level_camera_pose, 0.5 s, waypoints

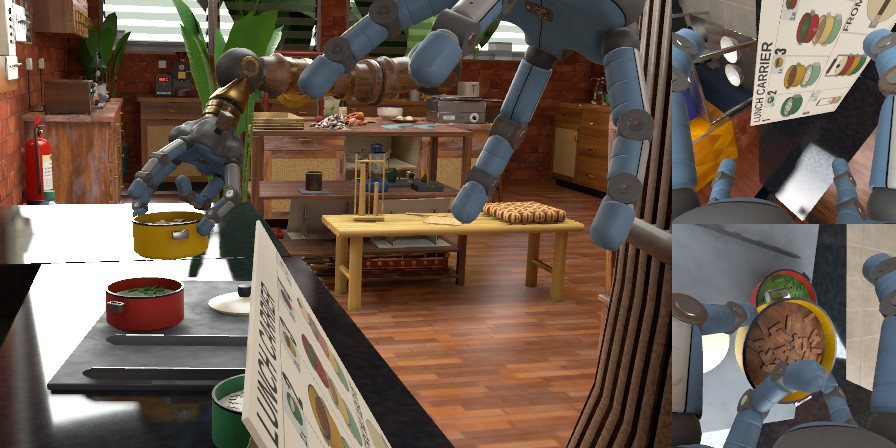R -242 250 1279, -28 82 -50, -87 0 49, 108, tips 0 -51 178, 109 0 179, -1 76 181, 26 0 113. L 79 50 538, -53 79 -30, 24 49 84, 195, tips 0 110 179, 110 0 179, 0 -110 179, -110 0 179. Camera 404, 0 19 98, 100 -2 0
R439563570472582450413500549108t500500500i500500500m500500500r500500500 L520512385447579470524549584195t500500500i500500500m500500500r500500500

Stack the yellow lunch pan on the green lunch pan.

R458559525465582454419498559093t500517495m501478498 L520512385447579469524549584195
